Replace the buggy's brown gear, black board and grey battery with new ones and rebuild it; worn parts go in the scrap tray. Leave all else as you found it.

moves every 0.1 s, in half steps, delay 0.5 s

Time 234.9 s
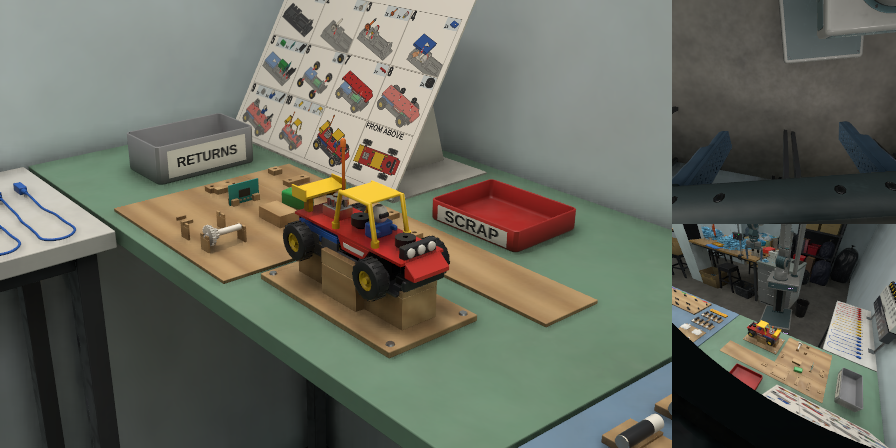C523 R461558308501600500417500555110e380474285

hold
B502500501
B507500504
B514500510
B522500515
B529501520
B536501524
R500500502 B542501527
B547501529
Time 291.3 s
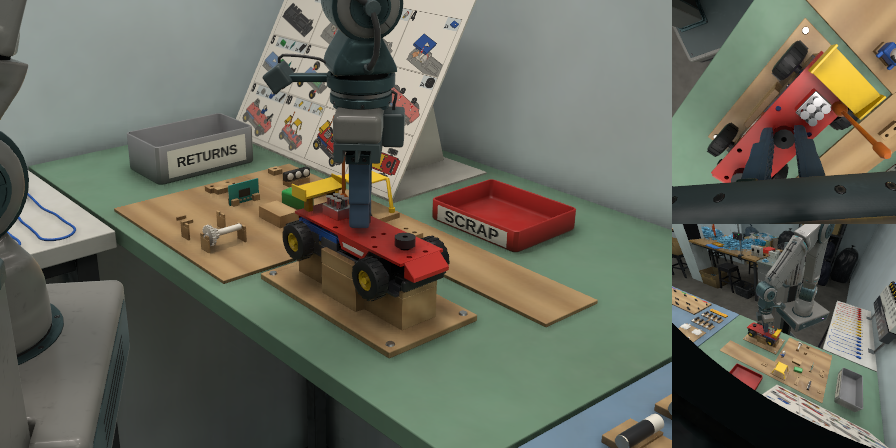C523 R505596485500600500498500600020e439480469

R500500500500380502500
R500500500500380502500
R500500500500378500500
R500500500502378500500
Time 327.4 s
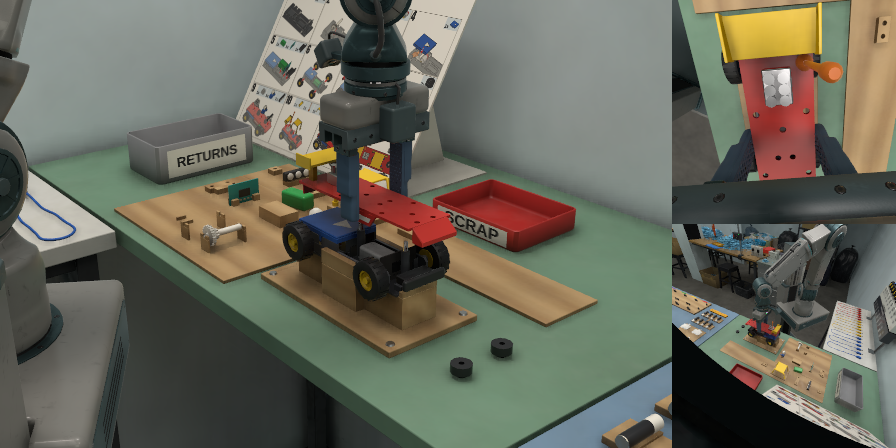C523 R510592484501600500578499563057e437484483

R552584524
R527574513
R509552504
R500530500
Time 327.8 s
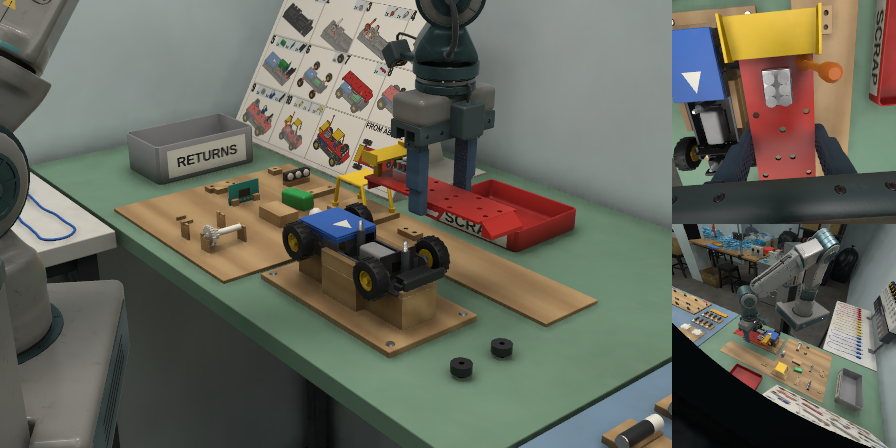C523 R529596494500600500578501563057e452497495

R498518500500500500500
R500510500
hold
hold
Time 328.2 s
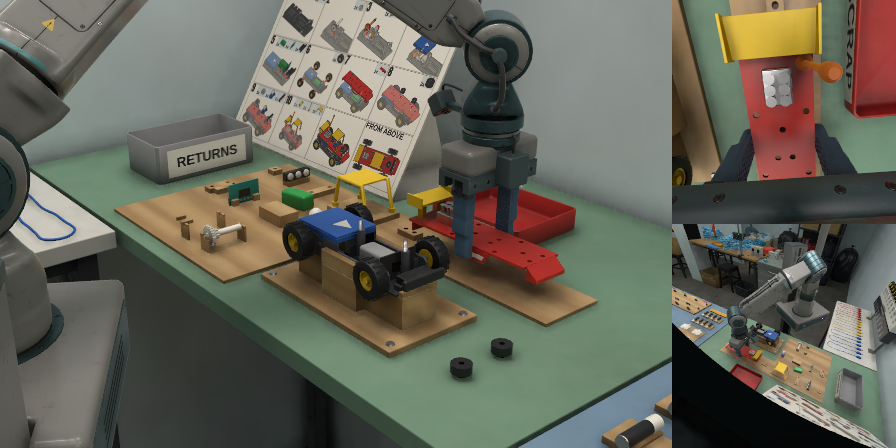C523 R541612500500600500578501563057e464511501

R500502500500500500513
hold
R500500500
R498486500
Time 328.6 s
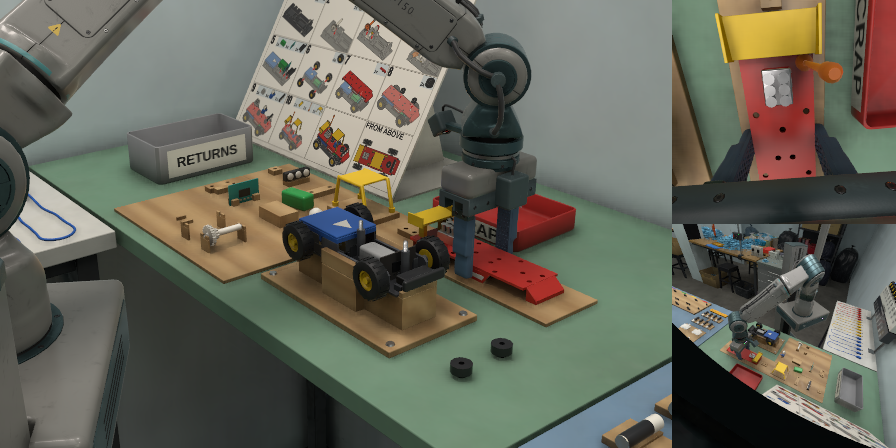C523 R541617500500600500578500563057e466513502

R498468500
R480446504
R459428508500500500496
R428426508
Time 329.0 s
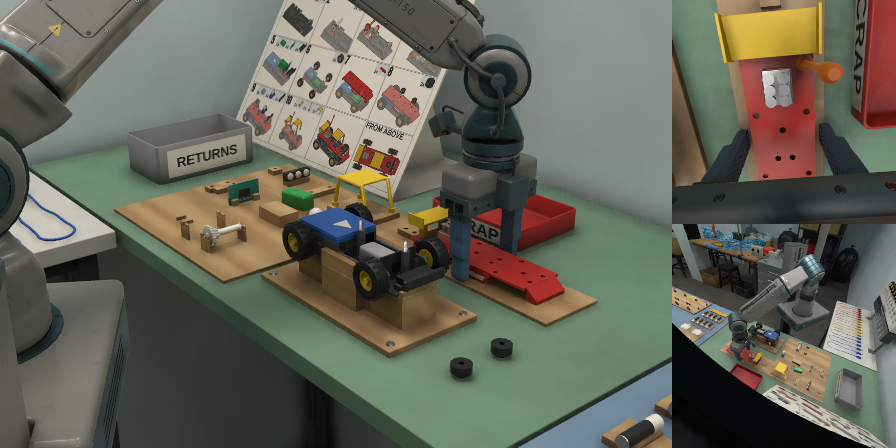C523 R541617500500600500578500563070e466513502

R407434502
R396448488
R391458475
R396472462
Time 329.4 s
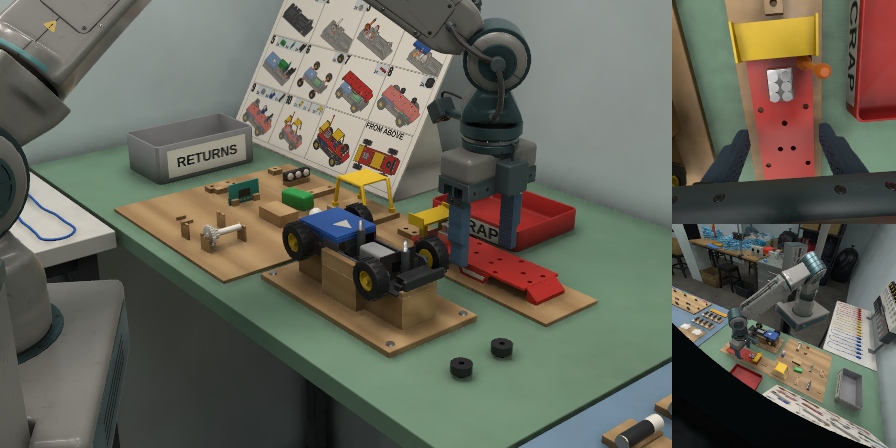C523 R541613500500600500578500563070e463509501

R407484453
R434502458
R463518471
R485518485
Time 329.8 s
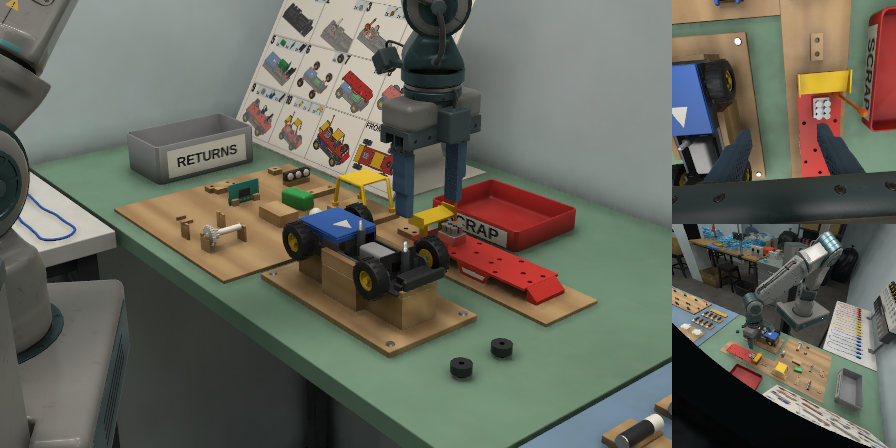C523 R522597501501600500578499563066e446494496

hold
hold
hold
R500510502
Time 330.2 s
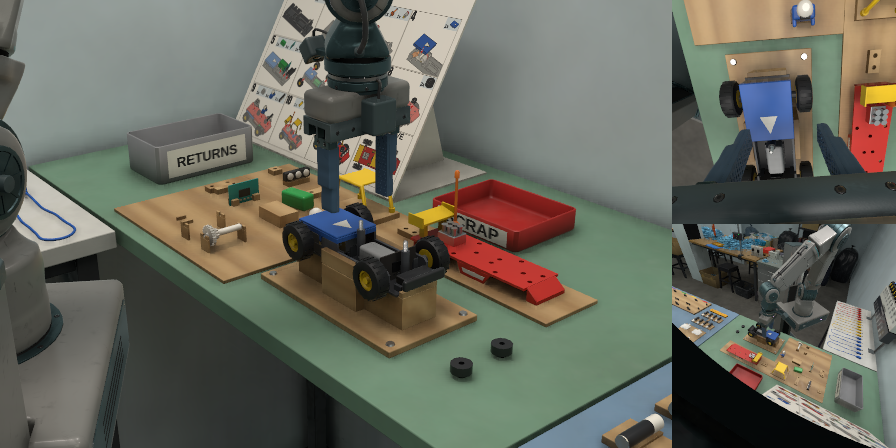C523 R503594492501600501578499563066e432483485

R500518500
R500522500
R500518500500502500500
R500512500
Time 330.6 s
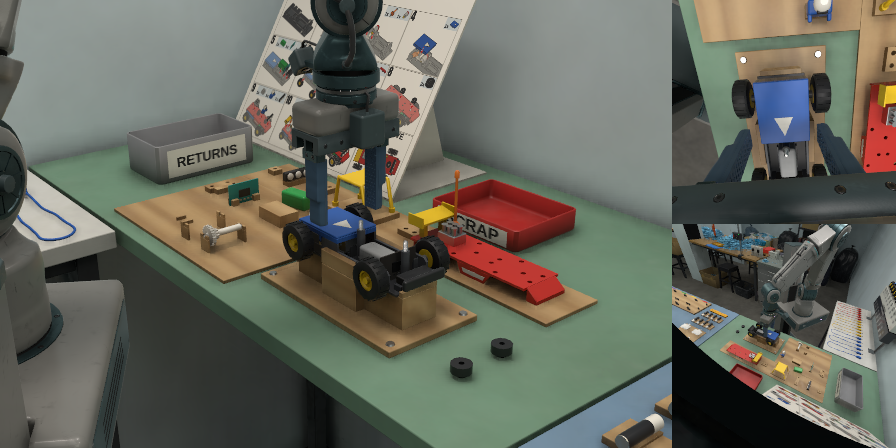C523 R501596490500600500578500563066e432483484

R500506500500500500460
R500502500500500500460
R500500500500500500460
R500500500500500500490
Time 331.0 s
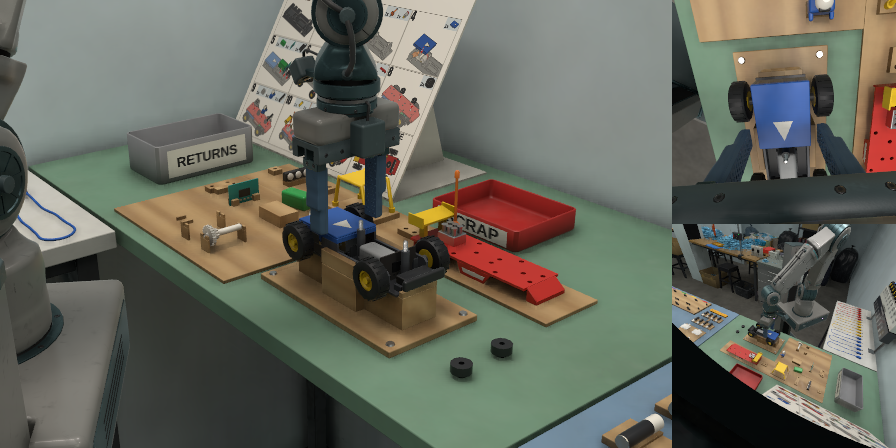C523 R501599490500600500578500563066e433484486

R500500500500500500490
R500500500500496500490
R500500500500494500500
R500496502
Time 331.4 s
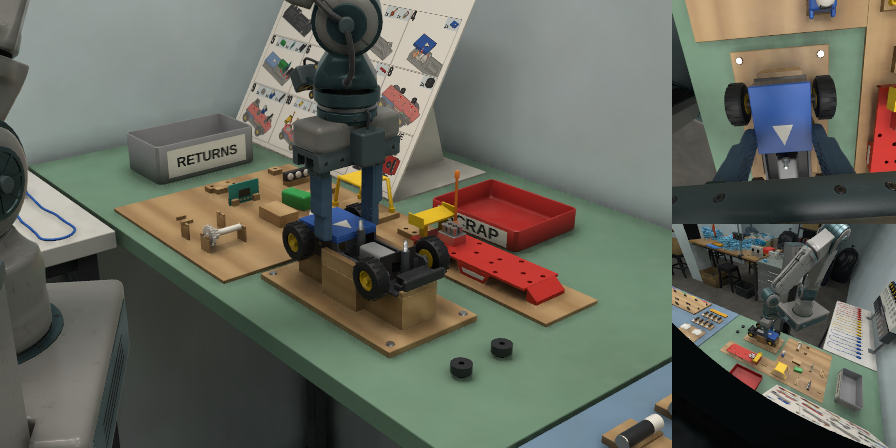C523 R501601490500600500578500562055e434485487

R500492502
hold
R500496500
hold
hold
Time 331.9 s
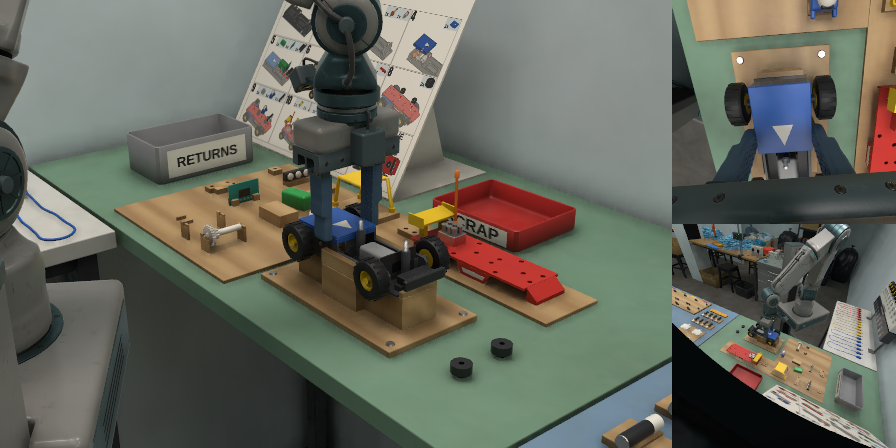C523 R501601490500600500578500563055e434485487

R500496500500502500500
R500492500500506500500
R500478500
R500462500
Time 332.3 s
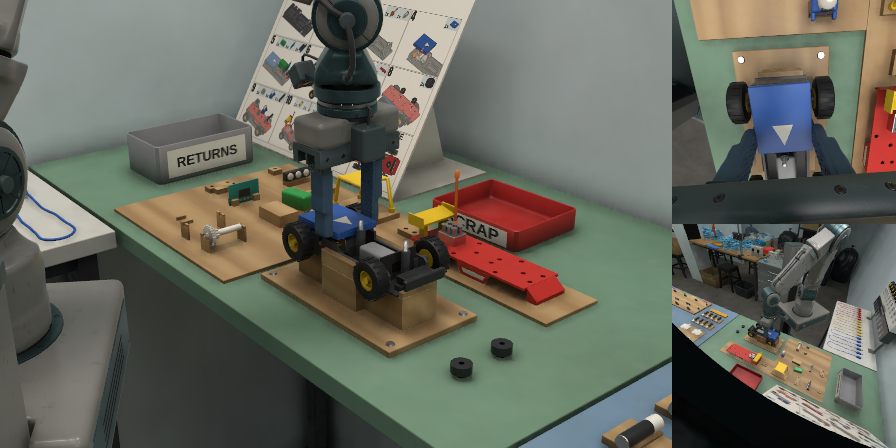C523 R501600490500600500576500564055e434484486

R495438503
R485422507
R469438517
R454470524
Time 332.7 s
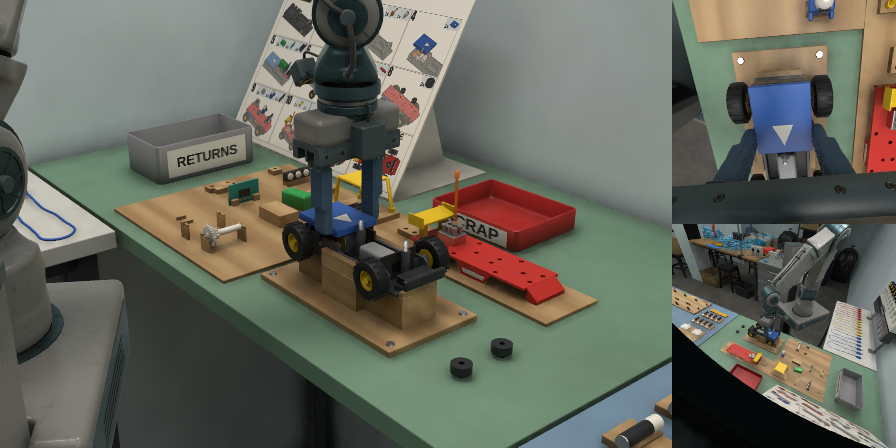C523 R501599490500600500578500563055e433484486

R439516533
R430554537
R426580539
R432590536
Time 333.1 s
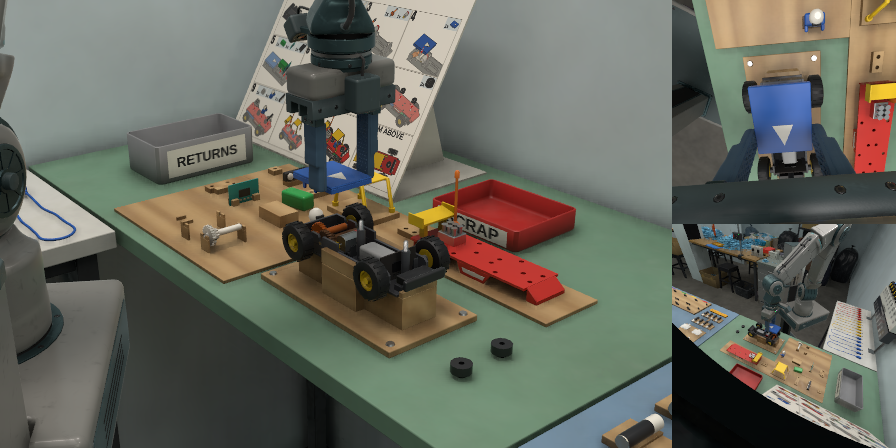C523 R499585491500600500578500562055e427480479

R443594530
R456588523
R474570513
R489548504
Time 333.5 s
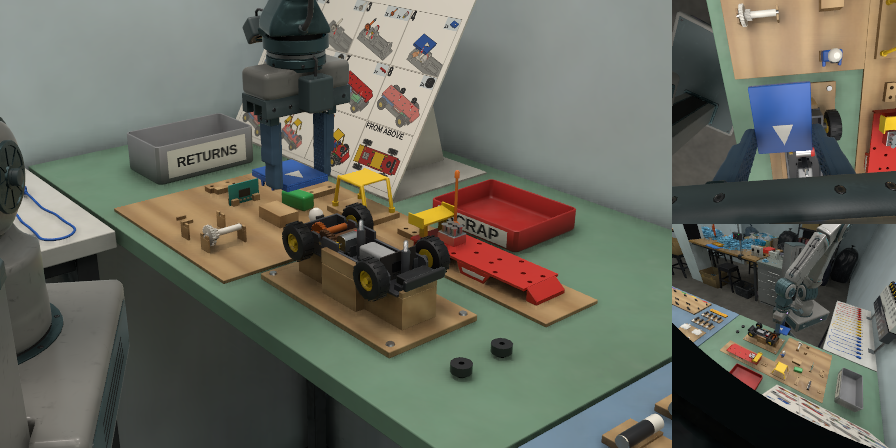C523 R486591498500600500578500562055e421478474

R496530501
R498516500
R500506500
hold
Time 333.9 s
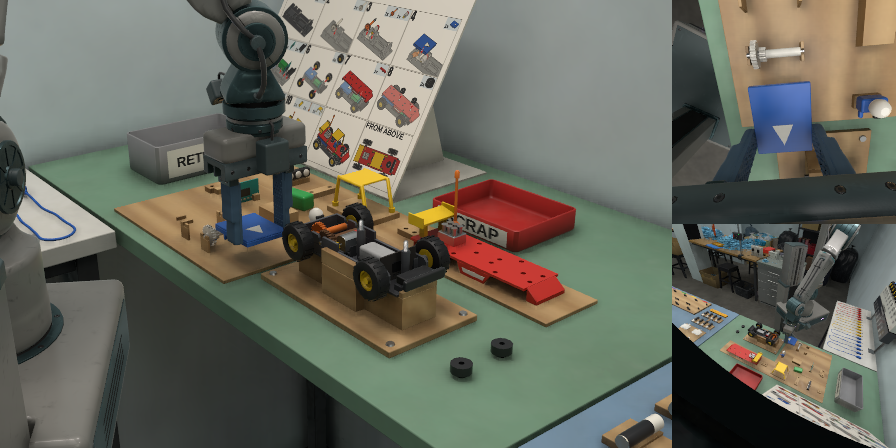C523 R474610504500600499578500562055e421482486

hold
R500500500500500500511
hold
hold
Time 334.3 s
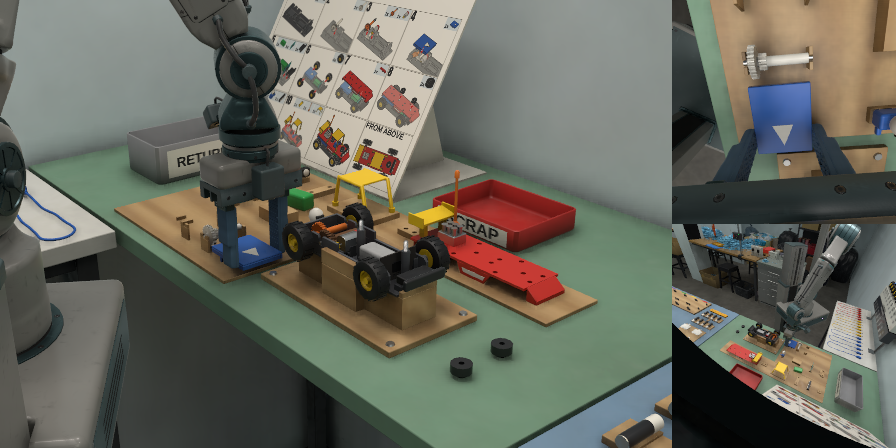C523 R473615504500600500578500562055e424485491

hold
R500498500
R500482500
R504462497
R513436491
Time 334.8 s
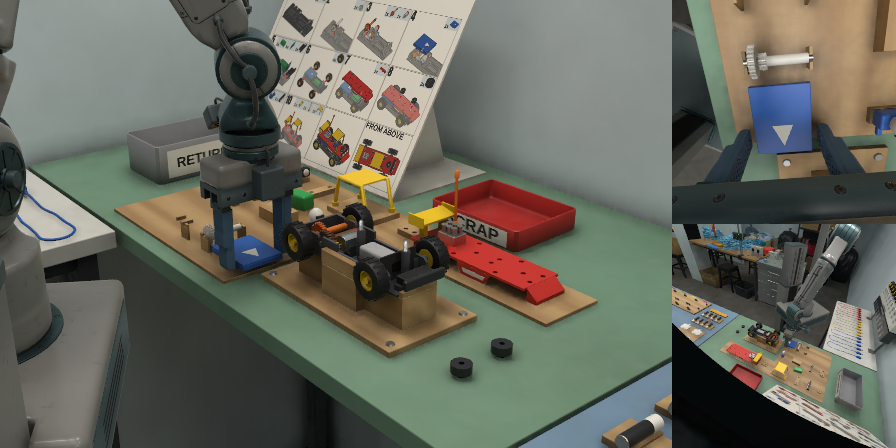C523 R473616504500600500578500562066e425485491

R525416483500500500460
R550418465500500500460e489478447
R571434449500500500464
R584462440498500500500
R582486441
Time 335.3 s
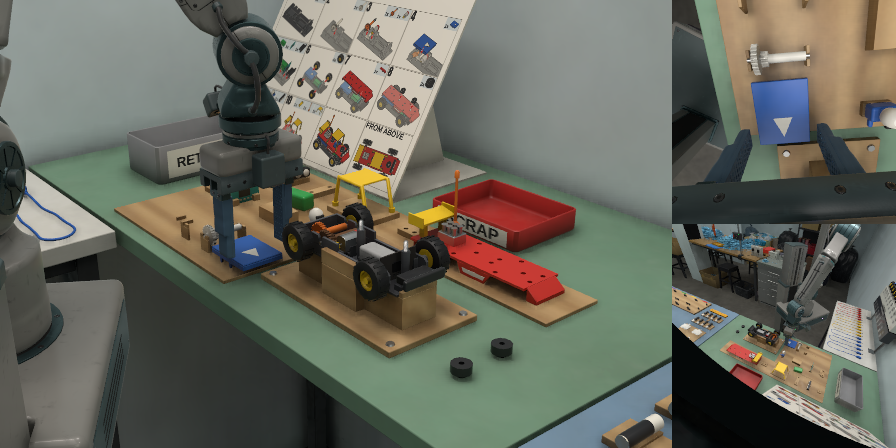C523 R474610504500600500578500562066e423483488

R557512458
R530524478
R511518492
R504508497
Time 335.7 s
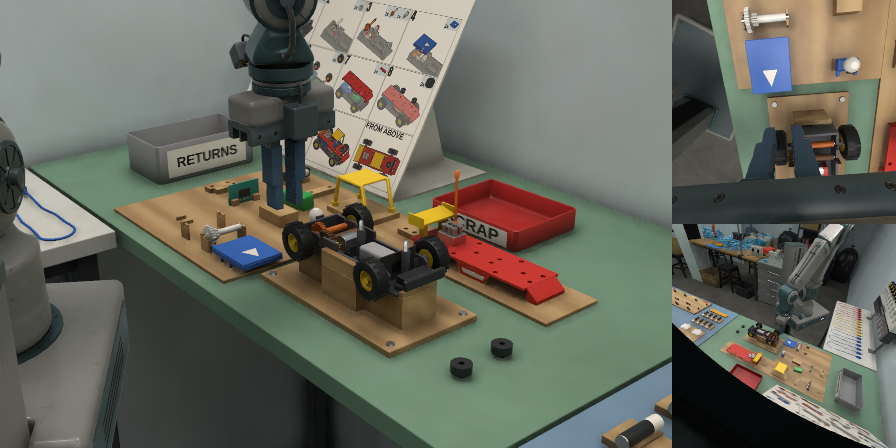C523 R486594496500600501578500562015e421479478

hold
hold
R498512500
R498524500
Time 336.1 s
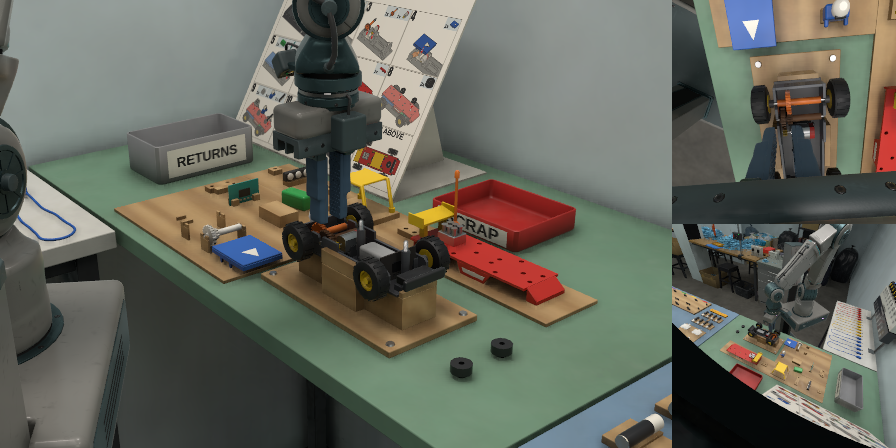C523 R496597488500600500578500562015e429481482

R500522500
R500510500500498500497
hold
R498500500500500500497
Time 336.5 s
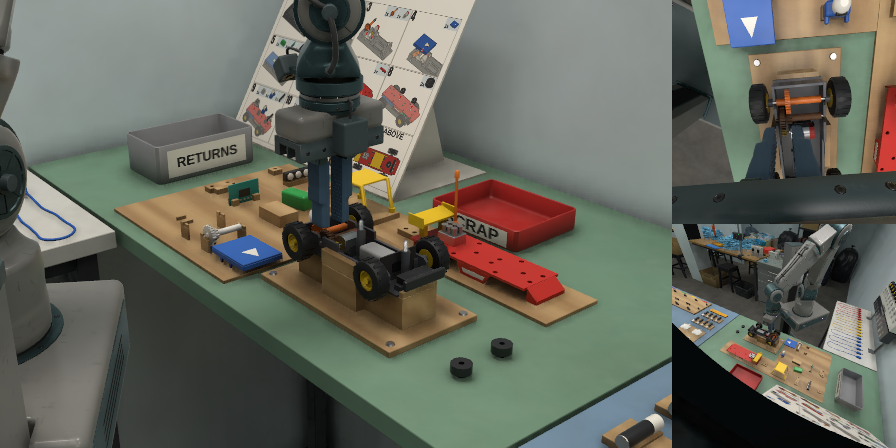C523 R496597488500600500578500562015e429482482

hold
R500500500500500500497
hold
hold
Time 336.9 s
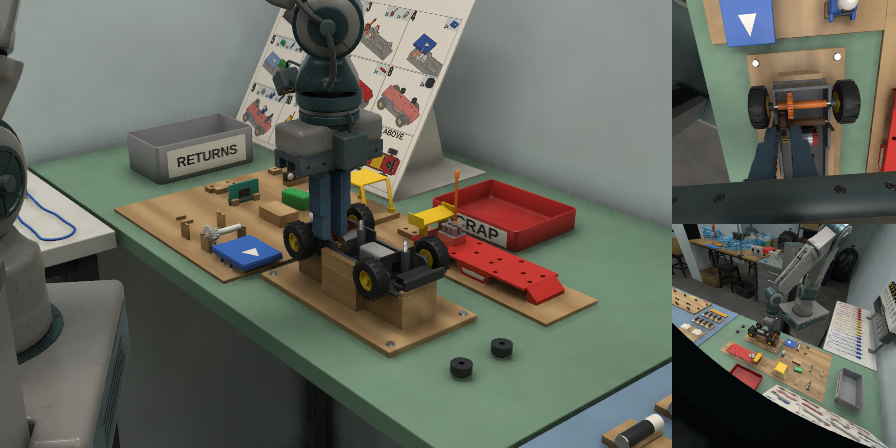C523 R496601488500600500578500563012e431483485

hold
hold
R500482500
R504464501
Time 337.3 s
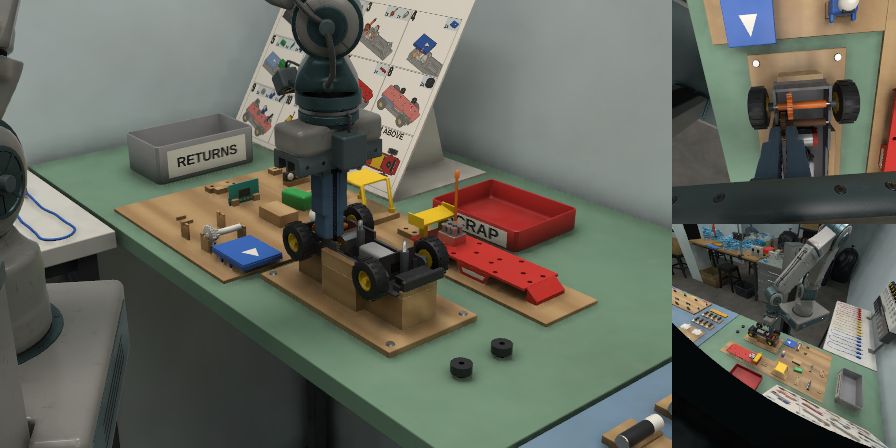C523 R496601488500600500578500563004e431483484

R522452506
R546454513
R581462527
R606470540
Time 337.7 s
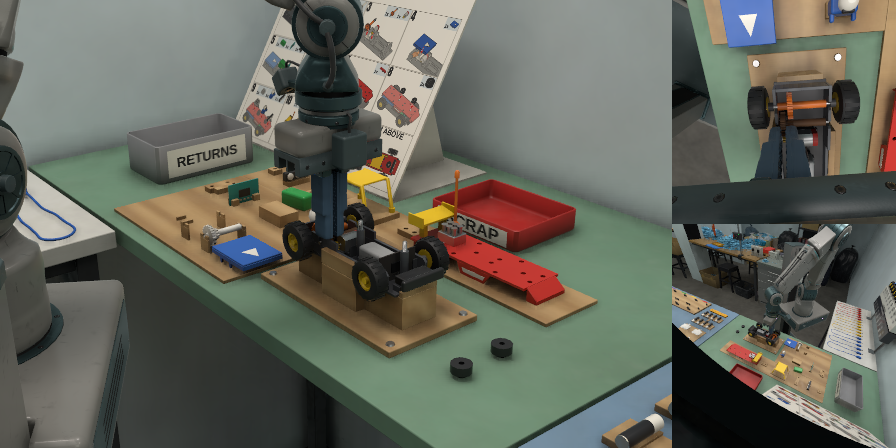C523 R496601488500600500578500563004e431483484

R619480554
R619488562
R614496569
R611504574
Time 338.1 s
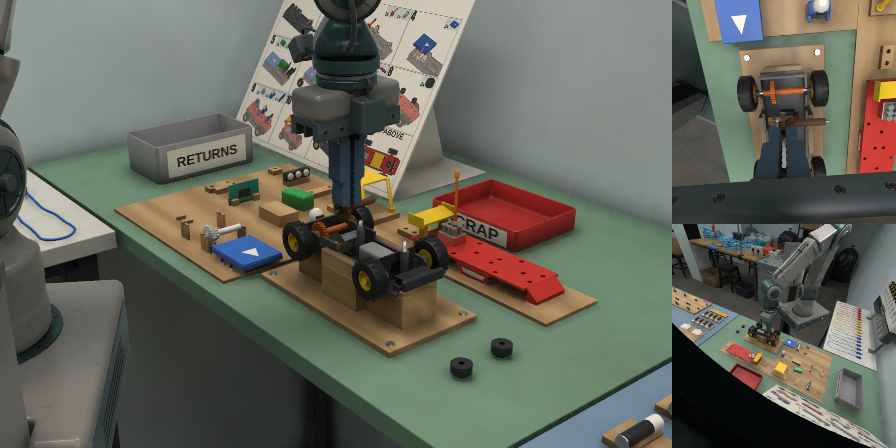C523 R503591490500600500578500563004e430482482

R606516581
R599528584
R581552580502498498500
R562568565
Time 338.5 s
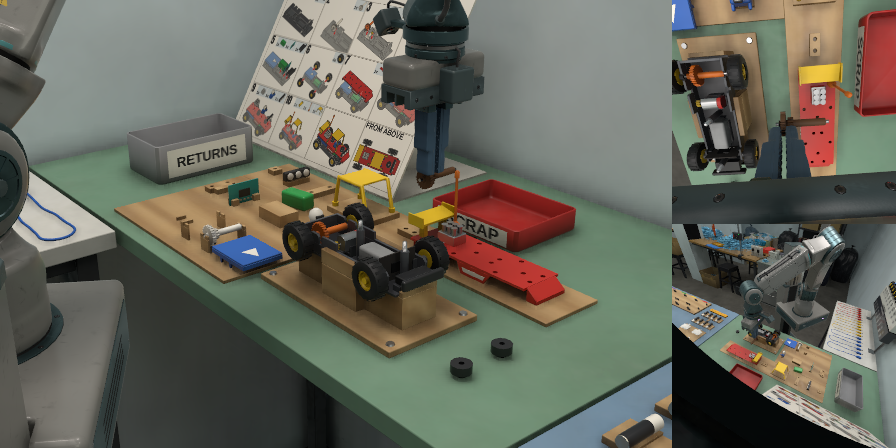C523 R524587500500600499578501563004e444493494

R537566542
R516552519
R503528505
R500510502
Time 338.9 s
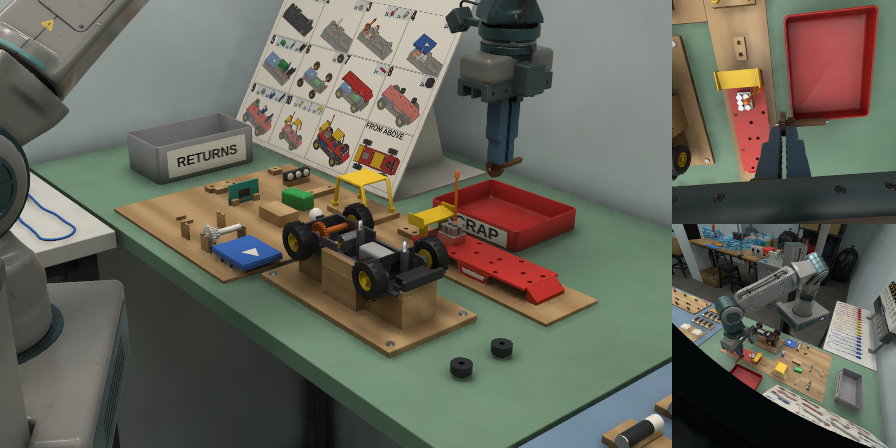C523 R549591519499600499577501563004e463511503

hold
hold
R500516502
R502530502
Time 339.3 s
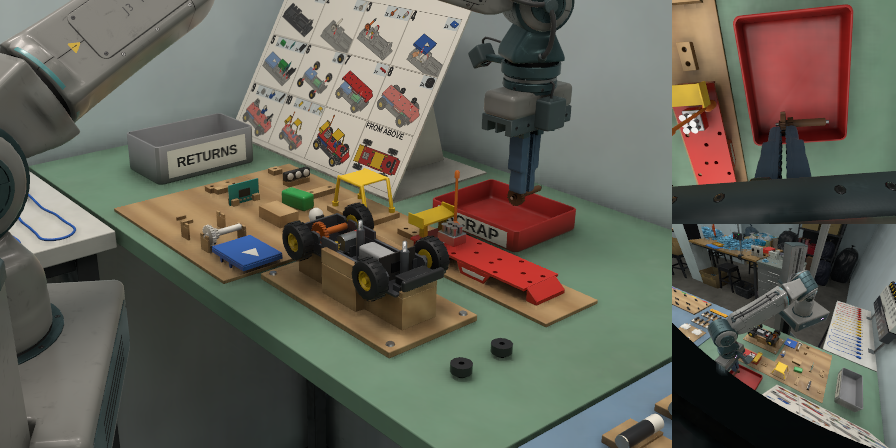C523 R555603526500600499577501564004e472525506

R502538502
R502534500
R500524500
hold
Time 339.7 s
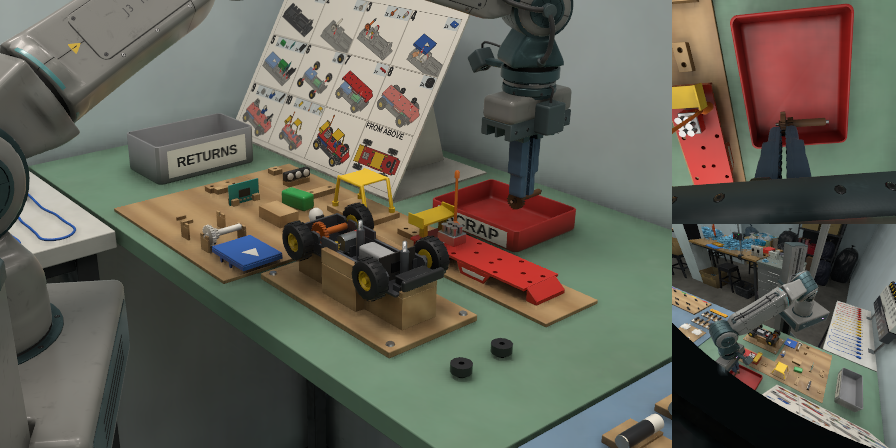C523 R556604526500600500577500564004e472525506

hold
R500502500500500500511
hold
hold
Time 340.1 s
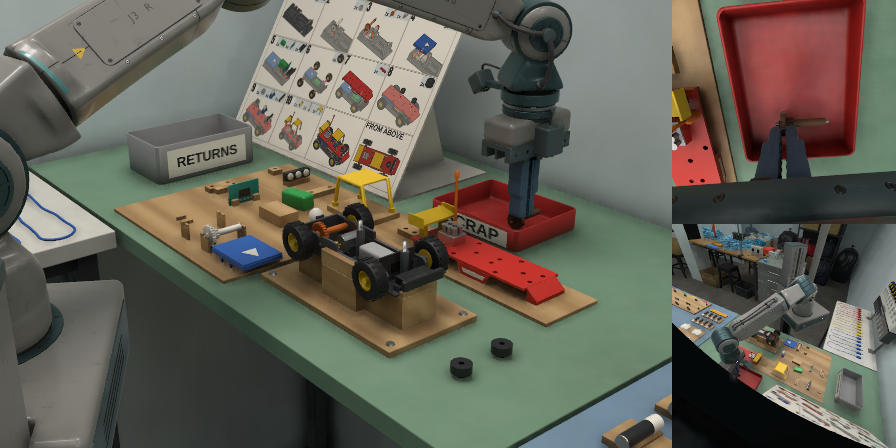C523 R556612526500600500577500564004e474529507

hold
R500496500
R500482500
R496466503
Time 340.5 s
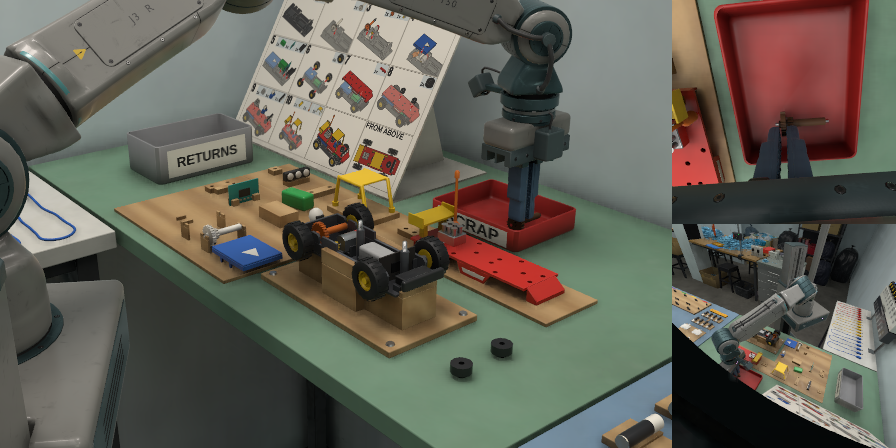C523 R556612526500600500577500564015e474529507

R479458508
R458462515e460464514
R427470521e433448522
R397478525e413434522
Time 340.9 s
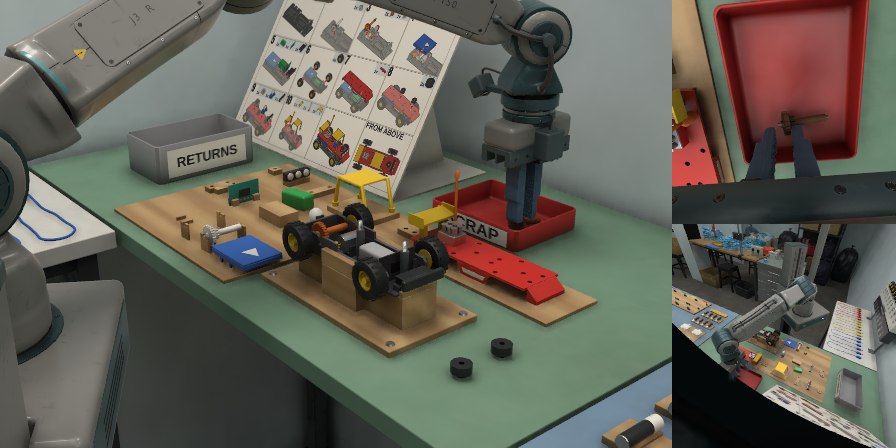C523 R556612526500600500577500564015e474529507

R380484520e403428515
R376488513e402432508
R374492505500502500500
R371494499
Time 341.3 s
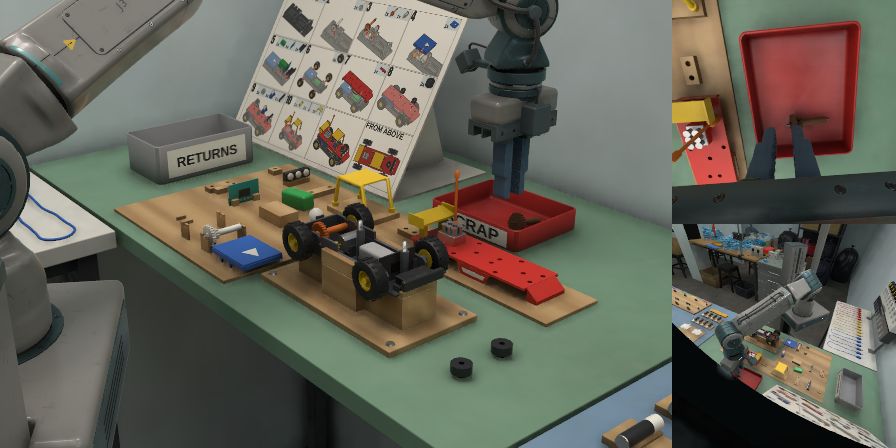C523 R552605528500600500577500564015e469524508

R372496493
R375498486
R377500476498502502500
R376504470
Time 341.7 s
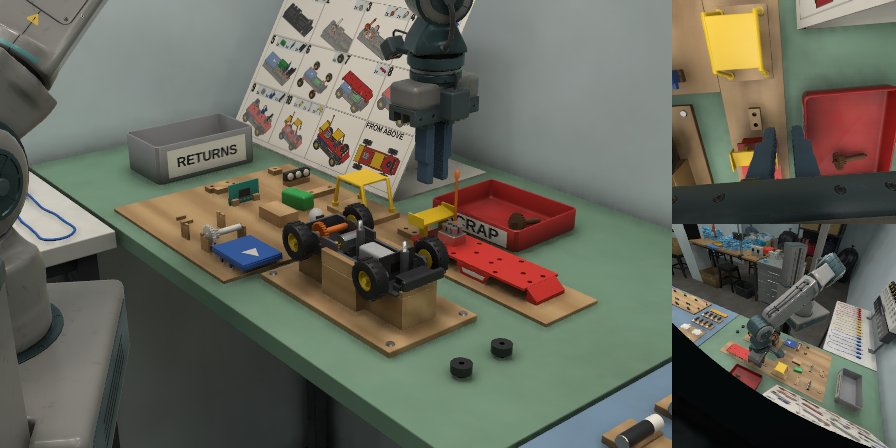C523 R525601532501600500577500564015e450509511

R380506463
R383508458
R392512450
R405518452
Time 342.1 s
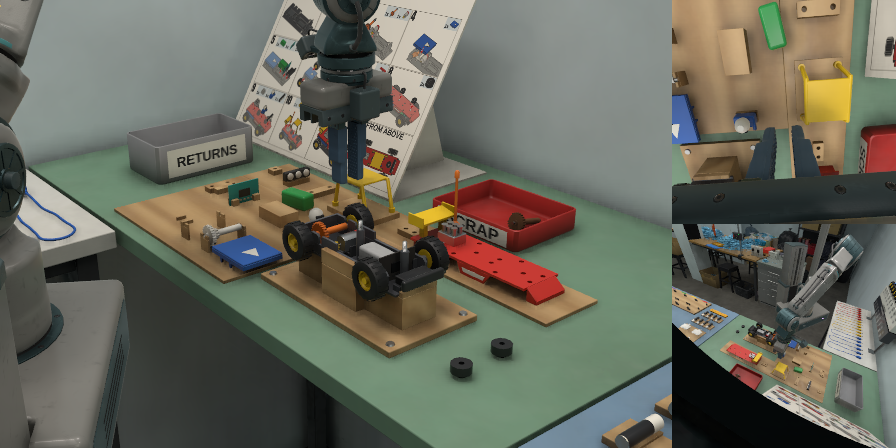C523 R501600531501600500578499563015e430496506

R433522462
R460522475
R483516487
hold
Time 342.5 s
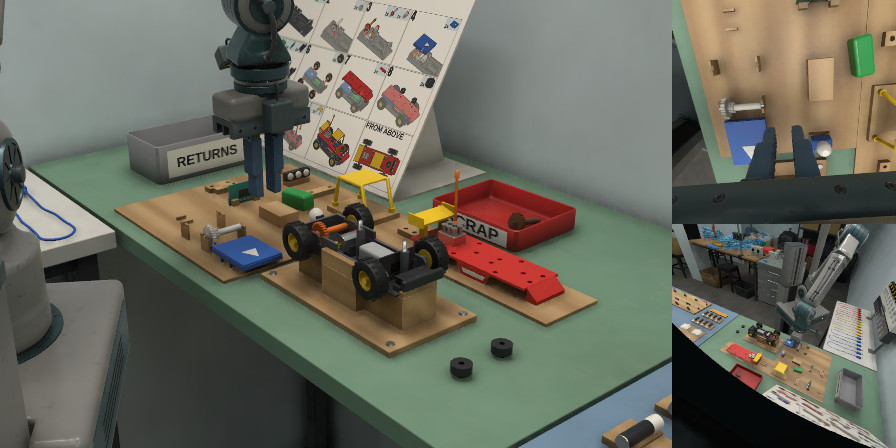C523 R473602522500600500578500562015e415486494

R500500500500502500500
hold
hold
R500512502
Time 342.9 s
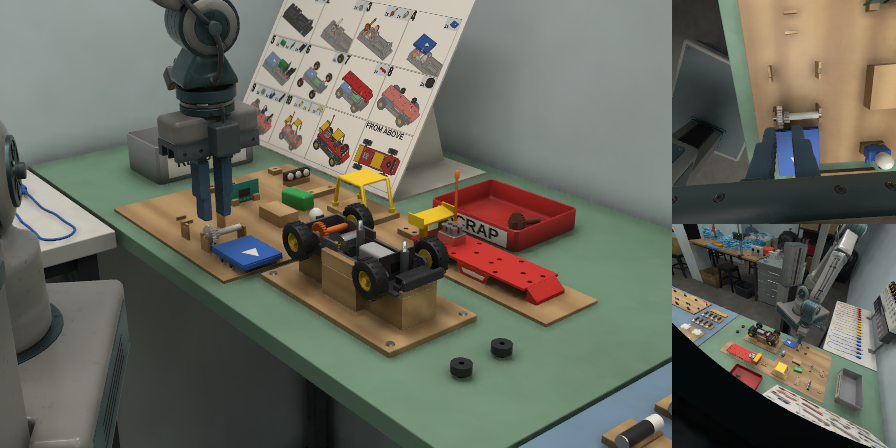C523 R460607515500600500578500562015e410481486

R500524502
R498522502
R498510500500500500497
hold
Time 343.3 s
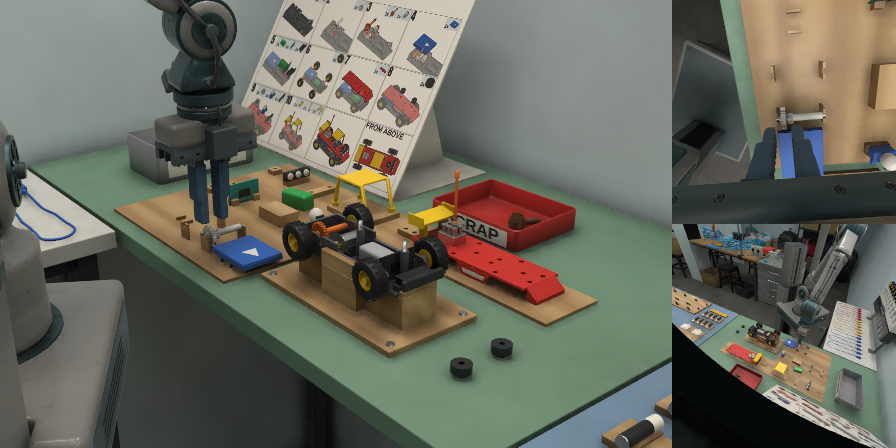C523 R460607514500600500579500562015e410481486

R500500500500500500497
hold
R502500500500500500497
hold
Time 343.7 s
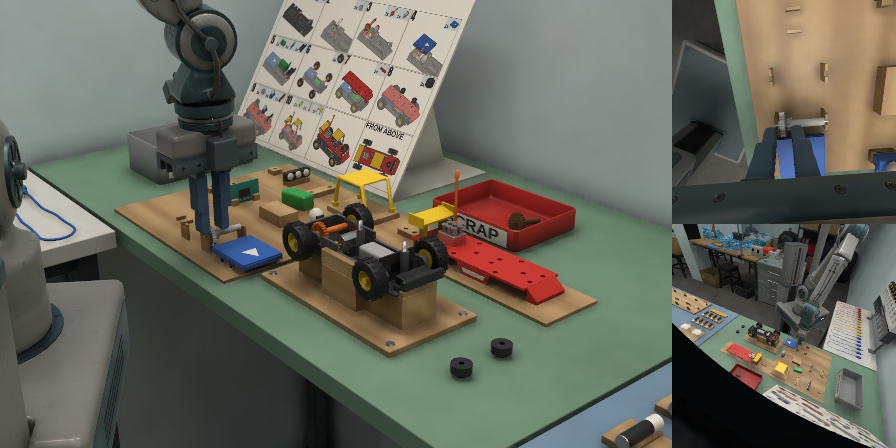C523 R460611515500600500579500562015e411483489

R500500500
hold
hold
R500482500
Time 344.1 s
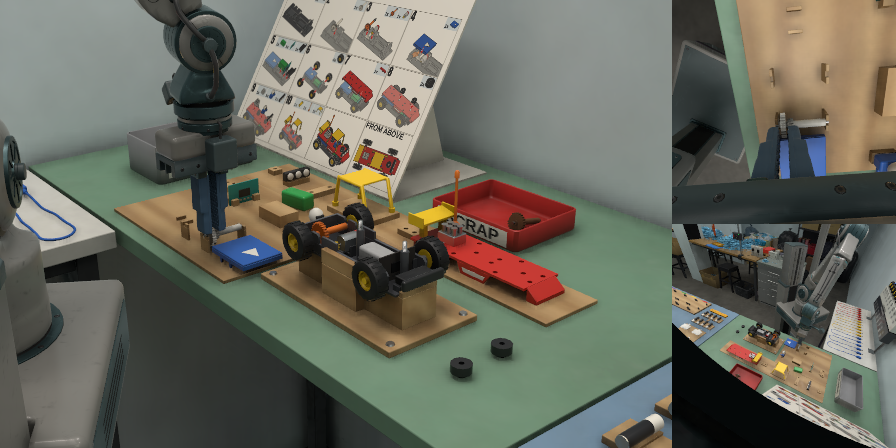C523 R459611515500600500579500562004e411483489

R506462499
R527444494
R556438487500498500500
R584446471
R601458453
R603470436
